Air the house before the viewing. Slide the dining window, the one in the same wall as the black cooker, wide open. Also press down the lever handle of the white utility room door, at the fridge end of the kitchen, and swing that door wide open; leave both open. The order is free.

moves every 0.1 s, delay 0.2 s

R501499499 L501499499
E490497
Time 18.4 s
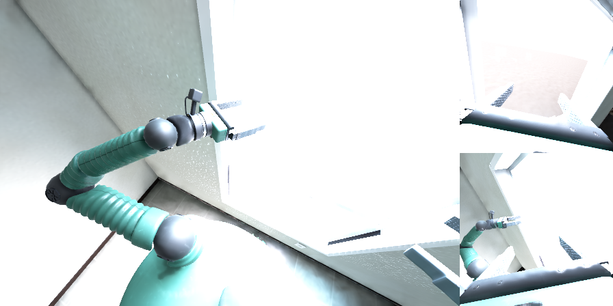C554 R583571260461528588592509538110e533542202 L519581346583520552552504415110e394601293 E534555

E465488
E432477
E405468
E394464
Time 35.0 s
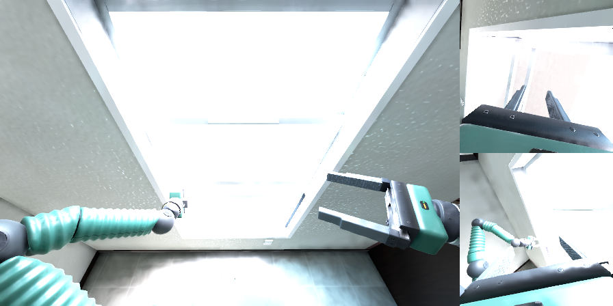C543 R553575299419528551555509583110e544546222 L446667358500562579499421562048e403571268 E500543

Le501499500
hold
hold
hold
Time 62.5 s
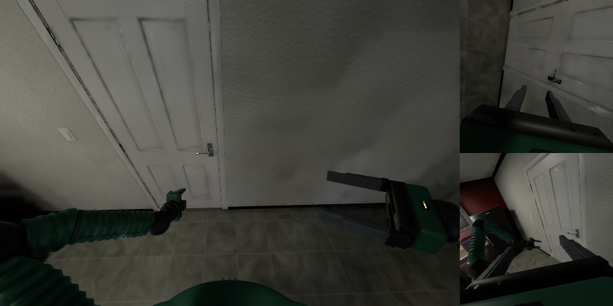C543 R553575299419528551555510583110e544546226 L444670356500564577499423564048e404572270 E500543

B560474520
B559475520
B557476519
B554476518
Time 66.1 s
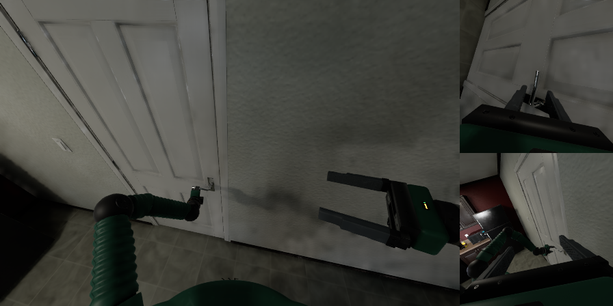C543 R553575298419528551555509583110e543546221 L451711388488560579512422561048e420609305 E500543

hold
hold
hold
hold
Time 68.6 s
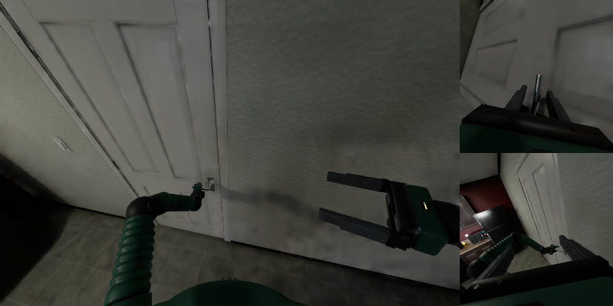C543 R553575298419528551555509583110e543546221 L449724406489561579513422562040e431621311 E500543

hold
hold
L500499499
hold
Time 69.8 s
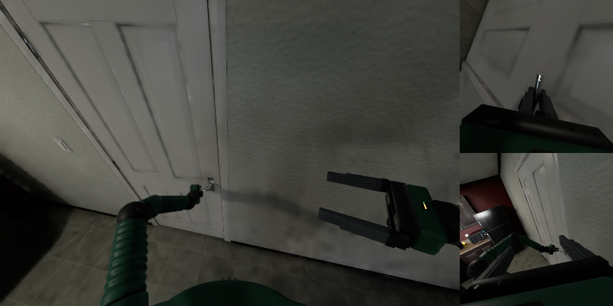C543 R553575299419528551555509583110e544546222 L451729406507566575490426566016e421627308 E500543

L510513497496501481500
L511512497496500482500
L512511496496500482500
L513511496496500482500
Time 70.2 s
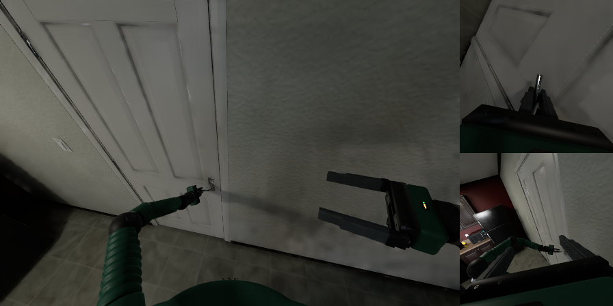C543 R553575299419528551555509583110e544546222 L453733406524565572472434570016e414637303 E500543

L512509496496500485500
L510507495497500489500
L506505487498501493500
L501503477498503496500
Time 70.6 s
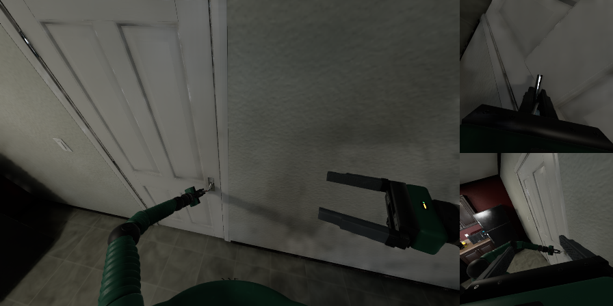C543 R553575299419528551555509583110e544546222 L456736405537562569460443572016e412646298 E500543

L495502465499505500500
L490500459501506504500
L486497460505504509500
L484495466508502512500
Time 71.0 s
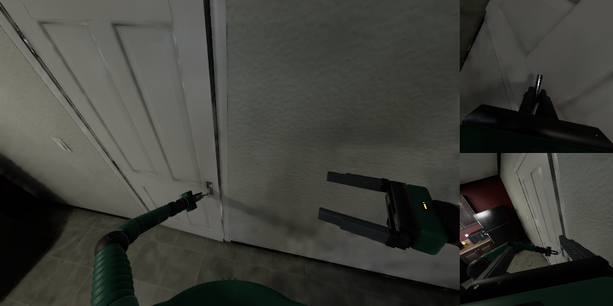C543 R553575298419528551555509583110e544546222 L451735391540561568468440573016e401645289 E500543

L484494471509501514500
L483493473510501515500
L482492472511502514500
L481492471512503513500e481506464
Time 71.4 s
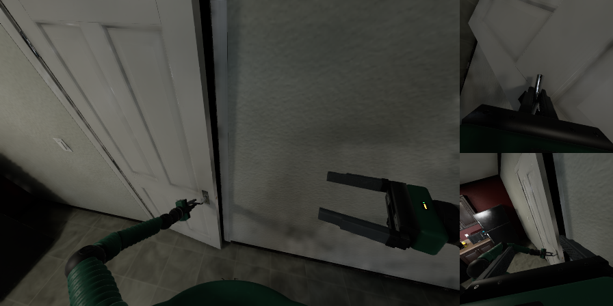C543 R553575299419528551555509583110e544546222 L444732381531558575481426565016e390643278 E500543

L480491470514503513500e484507464
L479491470515504512500e486510460
L478490470515504512500e488516452
L479491472514504512500e492521446
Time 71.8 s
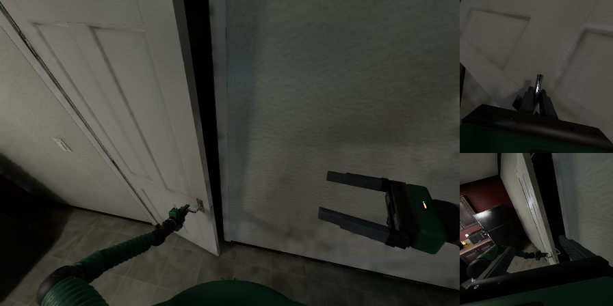C543 R553575299419528551555509583110e543546222 L435727368526549583499414551016e382644263 E500543

L481493476512504508500e498526445
L484496480510503503500e506531445
L484498483508502501500e515538442
L481499483508502502500e509519461
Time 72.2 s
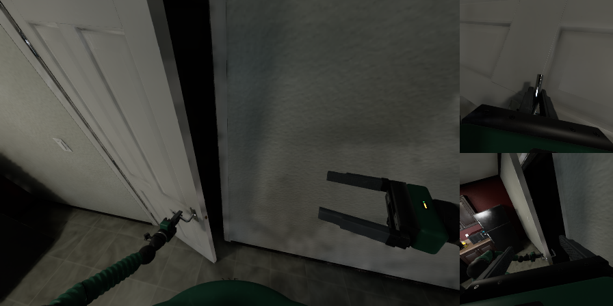C543 R553575299419528551555509583110e543546223 L428723358527537589511407536016e380653241 E500543

L477499478509503500500e492483493
L474498474510505499500
L471498471510508498500
L468498470510509497500
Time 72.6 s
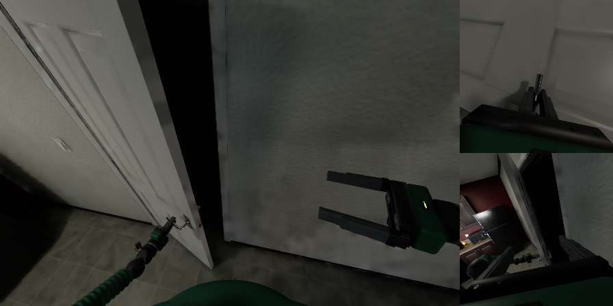C543 R553574299419528551555509583110e543546222 L419722347532527591509404525016e378649233 E500543

L465498470509509497500
L465498471508508497500
L469498476508507497500
L475498482507505498500
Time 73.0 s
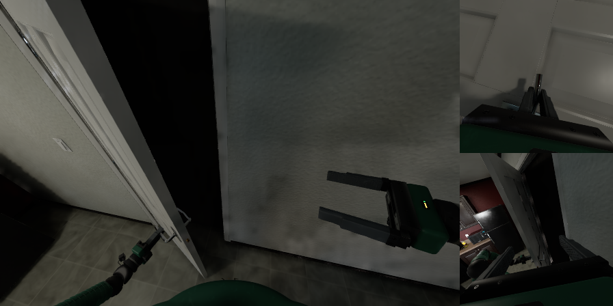C543 R553574299419528551555509583110e543546223 L406721333545514588504401514017e376642238 E500543

L485499491505503499500
hold
hold
L500499505
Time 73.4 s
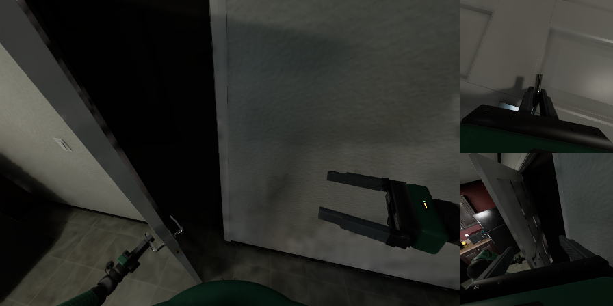C542 R553574299419528551555509583110e544546223 L400721327549509586501400510017e377644239 E500543

L499499504503501502500
hold
hold
hold
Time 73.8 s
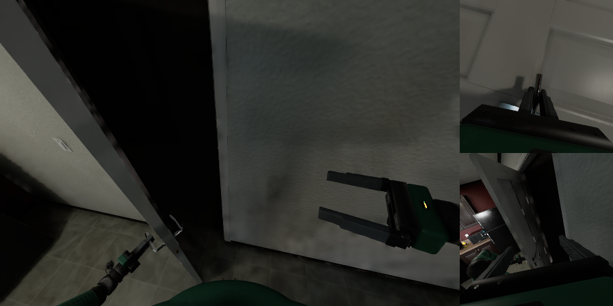C543 R553574299419528551555509583110e543546223 L400721327549509586501400510017e377644239 E500543

B499502499
B497504497
B494507495
B491510494
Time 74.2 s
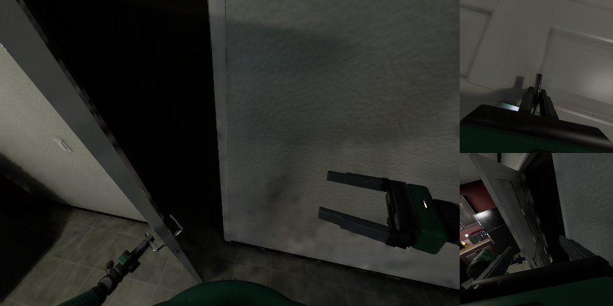C543 R553575299419528551555509583110e542546222 L400721326549509586501400510017e376644238 E500543

B488513492
B486516490
B483519488
B481522487
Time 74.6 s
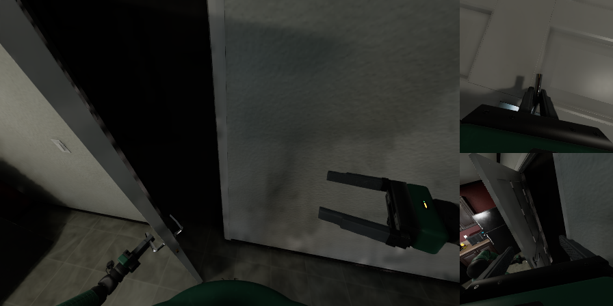C543 R553575299419528551555510583110e542546222 L400721326550509586501401510017e375644238 E500543

B479524485
B477526483
B475529481
B473532480
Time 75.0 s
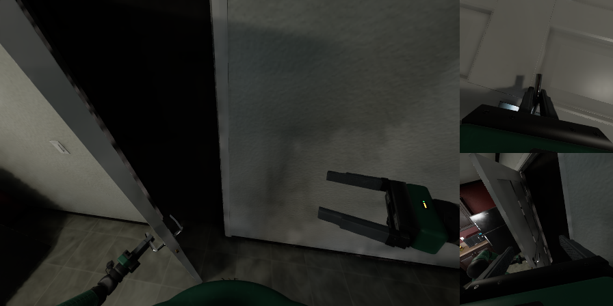C543 R553574299419528551555509583110e542546222 L400721326550509586501400510017e376644239 E500543

B470534479
B468536477
B467539476
B465541474
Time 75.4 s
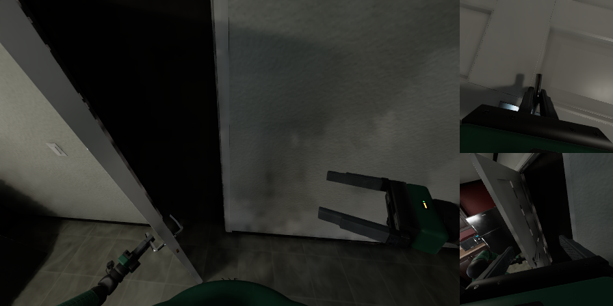C543 R553575299419528551555509583110e541546222 L400721326550509586501401510017e375644238 E500543

B463543473
B462545472
B461547471
B459548470
